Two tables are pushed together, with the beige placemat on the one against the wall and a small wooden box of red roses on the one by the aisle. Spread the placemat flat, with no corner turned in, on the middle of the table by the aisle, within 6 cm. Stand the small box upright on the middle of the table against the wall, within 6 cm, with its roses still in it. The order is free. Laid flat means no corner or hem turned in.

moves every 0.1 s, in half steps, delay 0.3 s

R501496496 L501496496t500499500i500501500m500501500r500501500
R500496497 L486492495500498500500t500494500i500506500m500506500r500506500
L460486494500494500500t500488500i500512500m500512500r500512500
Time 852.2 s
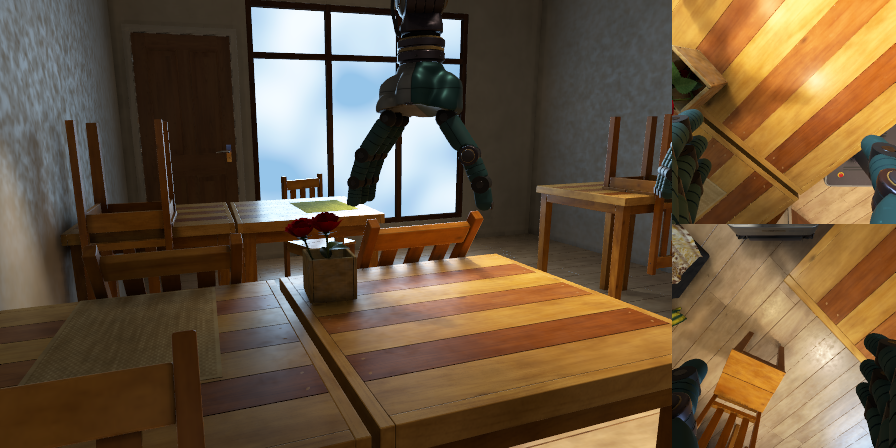C511 R685528465500600500411500545202t500381732i537616735m500616735r463616735e682390365 L537529469500600500589500455202t500620732i537383734m500383734r463383734e542370383

L428480491500488500500t500489500i500511500m500511500r500511500
L404476486500484500500t500491500i500511500m500511500r500511500
L393474485501484498500t500493500i500511500m500511500r500511500
L390472485500482500500t500494500i500510500m500510500r500510500
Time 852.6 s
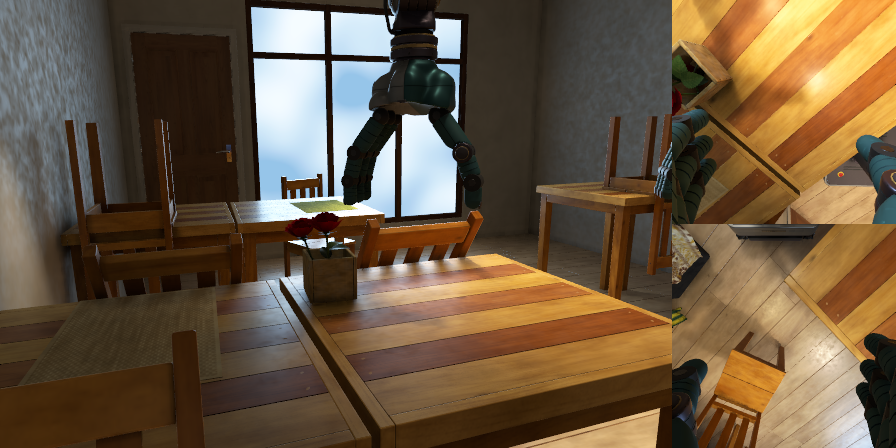C511 R685528465500600500411500545202t500381732i537616735m500616735r463616735e682390365 L532528468500600499590500457189t500611732i537393735m500393735r463393735e541370382

L390472485502482501500t500494500i500504500m500504500r500504500
L392472487500482503500t500493500i500502500m500502500r500502500
R502496497 L391472484500482503500t500498501i500503500m500503500r500503500
L393472485500484503500t500501500i500501500m500501500r500501500
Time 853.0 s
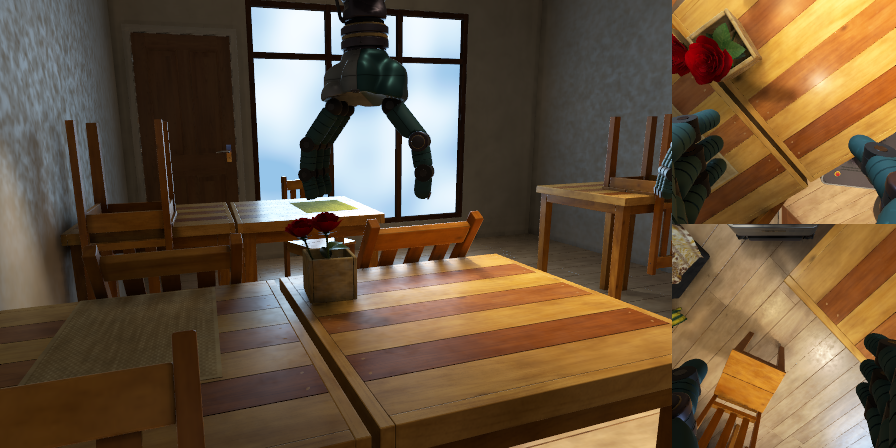C511 R685528465500600500411500545202t500381732i537616735m500616735r463616735e682390365 L510523466501600499595499469168t500602733i537406735m500406735r463406735e536370379

L390472485500484503500t500497499
L390472485502482501500t500491500i500504500m500504500r500504500
L390472485502482501500t500498499i500500499m500500499r500500499
L390474485500482503500t500496500i500502500m500502500r500502500
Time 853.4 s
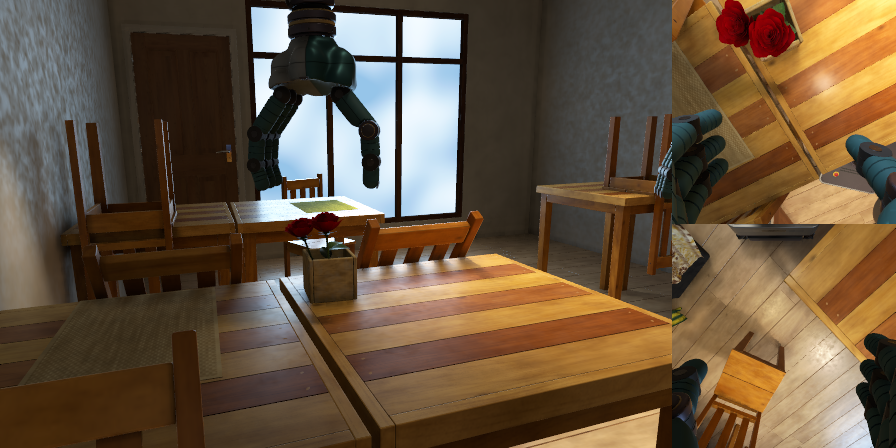C511 R685528465500600500411500545202t500381732i537616735m500616735r463616735e682390365 L487518463501600499598499481163t500599733i537408735m500408735r463408735e531371379

L393476485500484503500t500502499i500498500m500498500r500498500
L394480486500484503500
L399490487500484503500
L404502486502484504500t500501500i500499500m500499500r500499500
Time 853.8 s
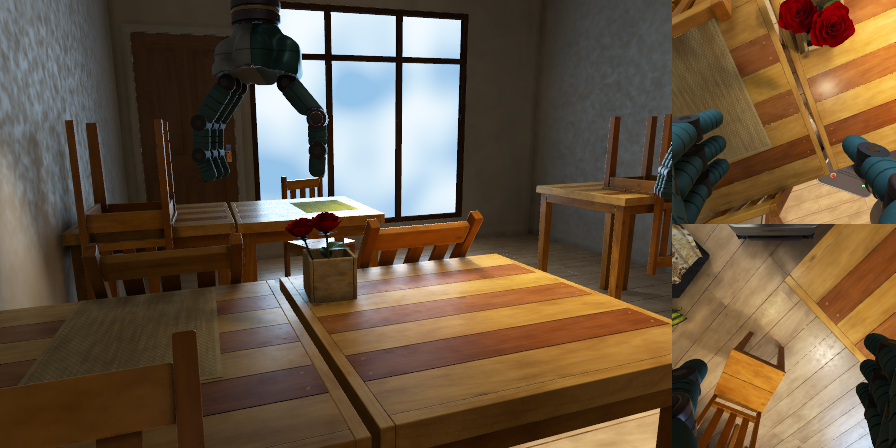C511 R685528465500600500411500545202t500381732i537616735m500616735r463616735e682390365 L464513461501600499600499494156t500594732i537409734m500409734r463409734e526376381

L410516488502486504500
L416528487502486504500
L422542489502488504500
L427556489502488504500
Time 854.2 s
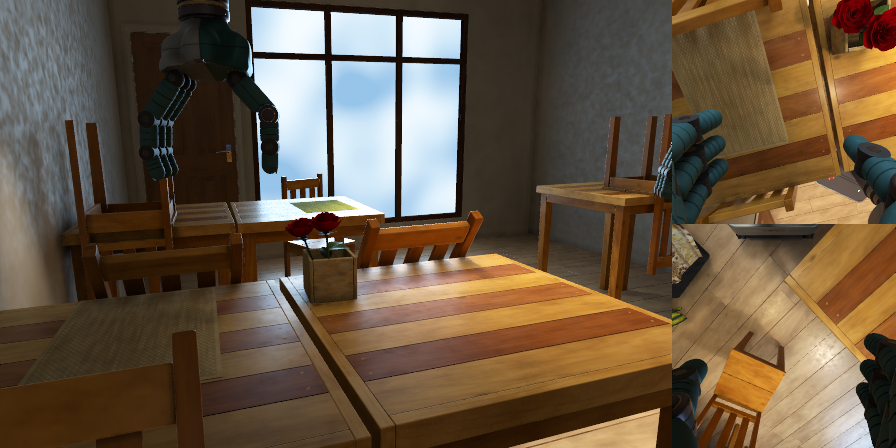C511 R685528465500600500411500545202t500381732i537616735m500616735r463616735e682390365 L443513458502600499600498505160t500595732i537408735m500408735r463408735e518383386

L434570490502490504500
L440582491502490504500
L444590492502490504500
L447594492504492505500
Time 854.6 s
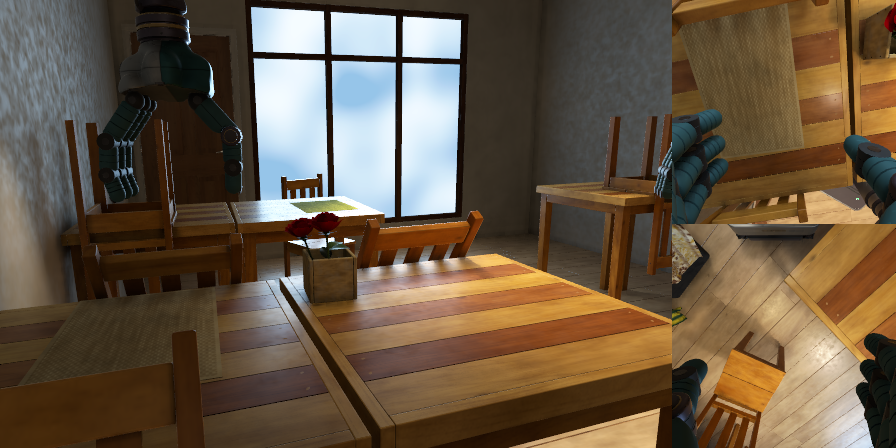C511 R685528465500600500411500545202t500381732i537616735m500616735r463616735e682390365 L426523457502600499599498514160t500596732i537407735m500407735r463407735e510395392

L447596492504492505500
L447596492504492505500
L449596493502490504500
L449594493502492504500
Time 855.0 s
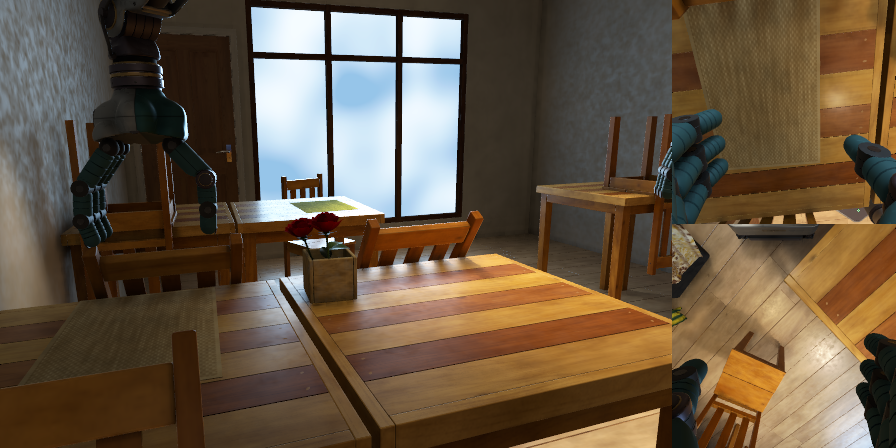C511 R685528465500600500411500545202t500381732i537616735m500616735r463616735e683390365 L414542455502600499598499520160t500596732i537407735m500407735r463407735e500410397

L457580494504492505500
L467560494
L481532496504496505500
L494510498
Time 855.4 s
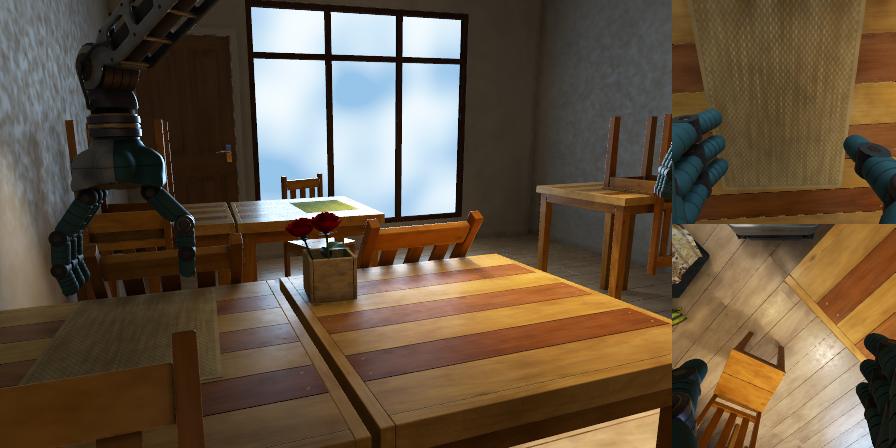C511 R685528465500600500411500545202t500381732i537616735m500616735r463616735e683390365 L403562454502600498596499526160t500596732i537407735m500407735r463407735e491430400

L501498498503500502500
hold
hold
L502512497
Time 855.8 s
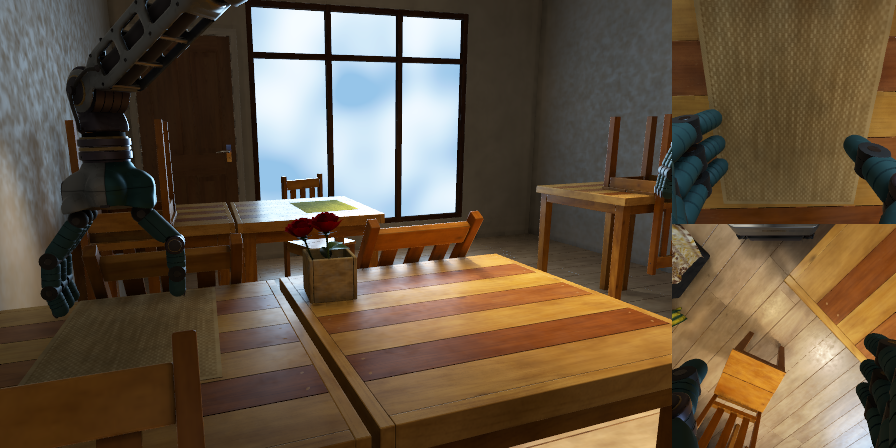C511 R685528465500600500411500545202t500381732i537616735m500616735r463616735e683390365 L400569454501600499596500529160t500596732i537407735m500407735r463407735e487438400

L505534493
L507554487
L507560487
L504550491
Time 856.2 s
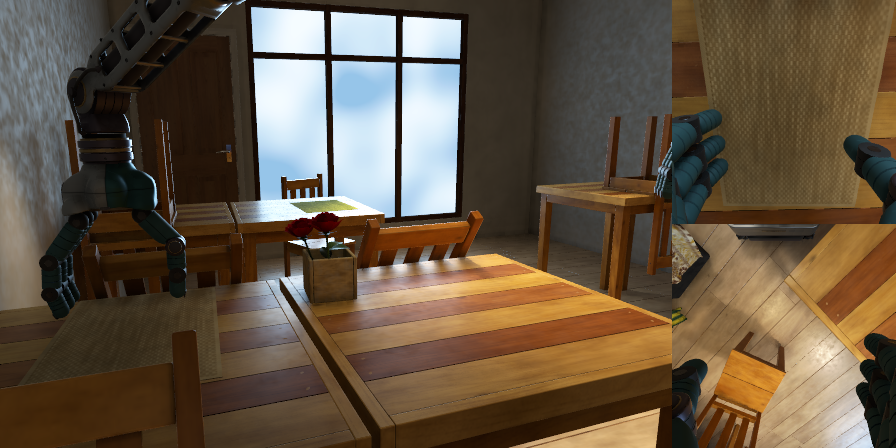C511 R685528465500600500411500545202t500381732i537616735m500616735r463616735e683390365 L400571453500600500596500528160t500596732i537407735m500407735r463407735e488438400

L505536493
L502522497
L502520497
L502516497
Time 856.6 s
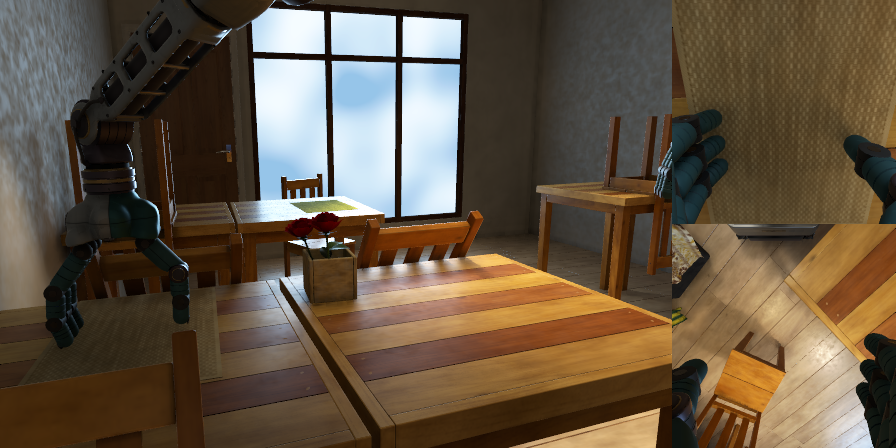C511 R685528465500600500411500545202t500381732i537616735m500616735r463616735e683390365 L401583452501600500596499528160t500596732i537407735m500407735r463407735e486444400

hold
hold
L505506493
L520506480501504498500
